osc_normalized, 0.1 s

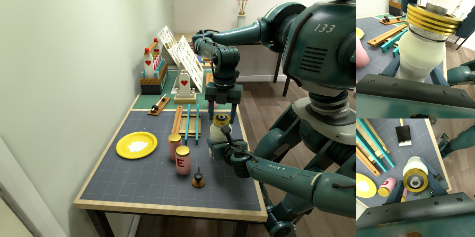R 361 1 922, 1 1 -100, -86 51 0, 61. L 361 -4 819, -1 -94 -34, -100 1 0, 71. Base. Camera 586 569 1316, -11 -83 -54, -99 16 -5

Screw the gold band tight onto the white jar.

[0.002, -0.002, -0.003, 0.000, 0.000, 0.000, 0.07, 0.000, 0.000, 0.000, 0.000, 0.000, 0.000, -0.11, 0.000, 0.000, 0.000]
